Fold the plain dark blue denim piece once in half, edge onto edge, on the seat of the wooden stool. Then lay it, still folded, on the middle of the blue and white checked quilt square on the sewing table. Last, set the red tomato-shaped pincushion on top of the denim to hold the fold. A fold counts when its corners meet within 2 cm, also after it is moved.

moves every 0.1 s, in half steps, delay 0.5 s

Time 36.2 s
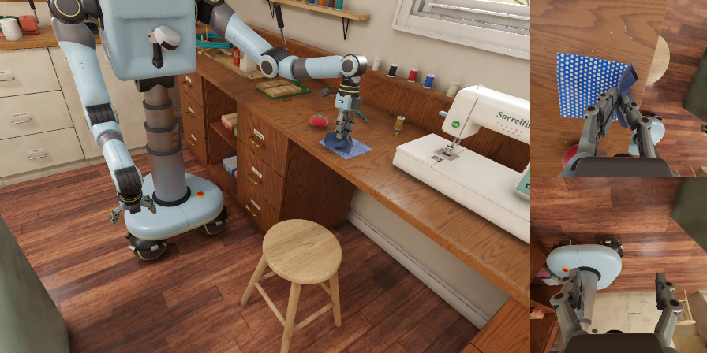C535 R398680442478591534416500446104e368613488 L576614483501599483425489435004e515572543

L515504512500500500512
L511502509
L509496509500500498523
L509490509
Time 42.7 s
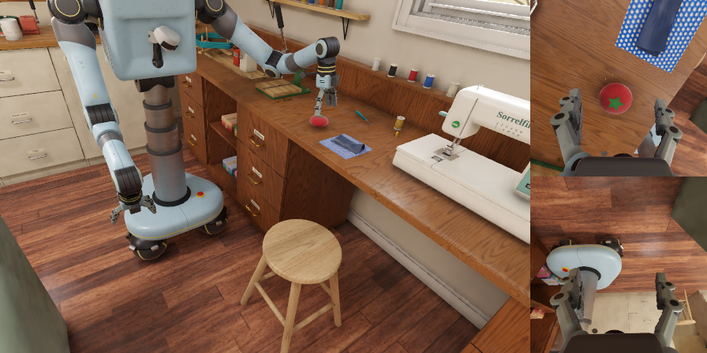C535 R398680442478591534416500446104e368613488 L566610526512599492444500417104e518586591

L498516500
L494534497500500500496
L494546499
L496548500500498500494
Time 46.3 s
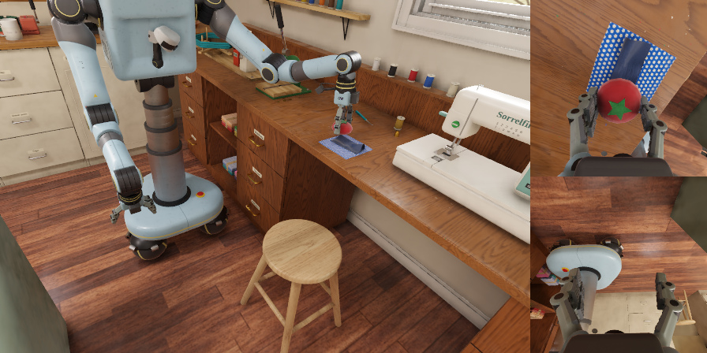C535 R398680442478591534416500445104e368613489 L580615497510599493445499416064e516581554

hold
hold
hold
L500494502500500500505
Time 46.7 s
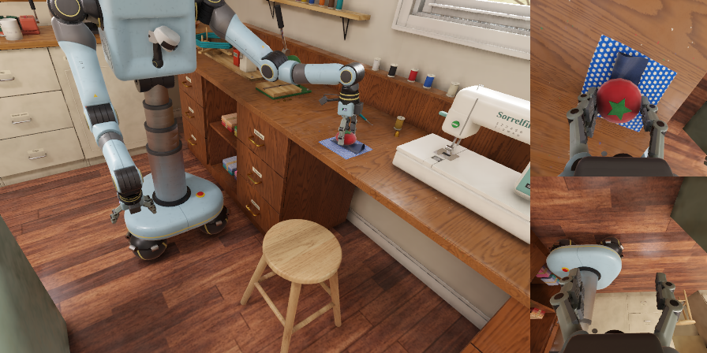C535 R398680442478591534416500446104e368613489 L583622494511599493445500417069e515577548

L500478502496500496500
L498456502495500491510
L489434507493500489500
L481420512493500489504
L470424521493502491500
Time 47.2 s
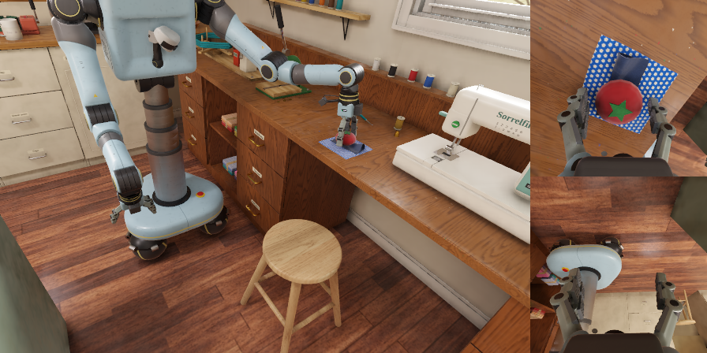C535 R398680442478591534416500446104e368613488 L583623493512599492445500416090e515577548

L466438523495502493500
L476466516496500496500
L491488505
hold
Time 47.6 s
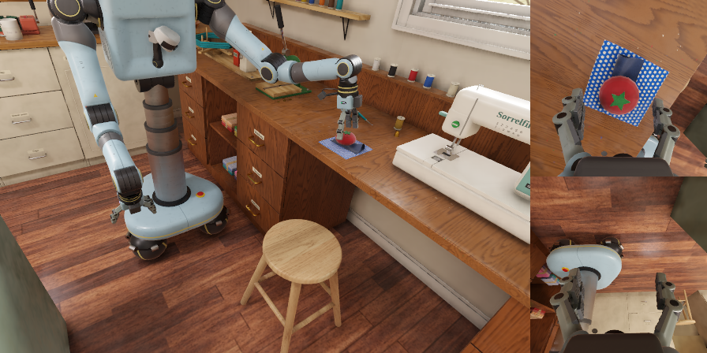C535 R398680442478591534416500446104e368613488 L582614494517598489445500416100e515580552

hold
hold
hold
hold
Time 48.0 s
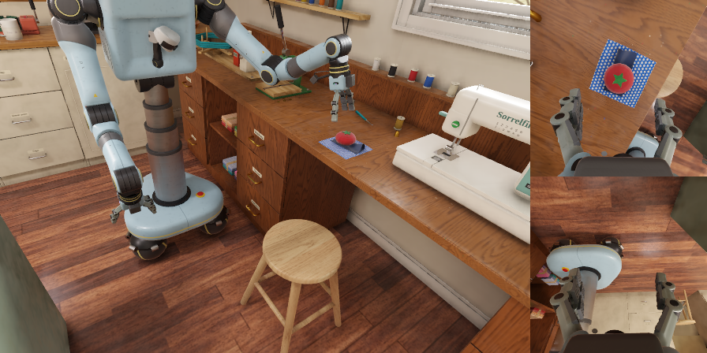C535 R398680442478591534416500446104e368613488 L576601498523596485445500417104e515584559

hold
hold
hold
hold
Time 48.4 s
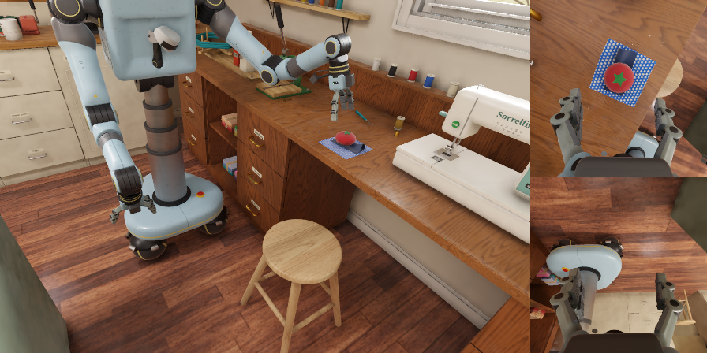C535 R398680442478591534416500446104e368613488 L576601498523596485445500417104e515584559

hold
hold
hold
hold
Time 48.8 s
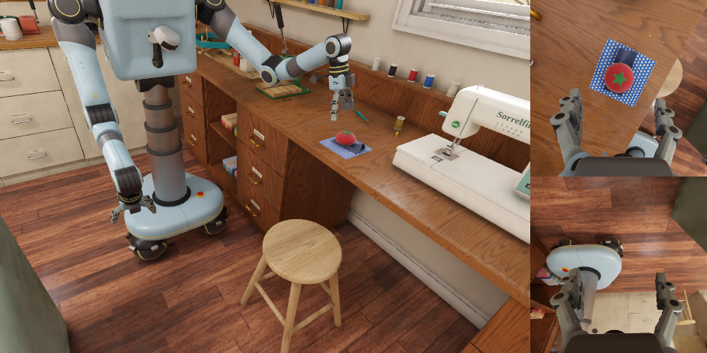C535 R398680442478591534416500446104e368613488 L576601498523596485445500417104e515584559

hold
hold
hold
hold
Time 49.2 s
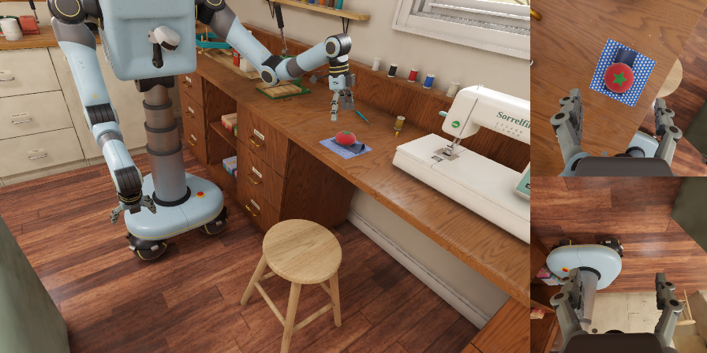C535 R398680442478591534416500446104e368613488 L576601498523596485445500417104e515584559

done
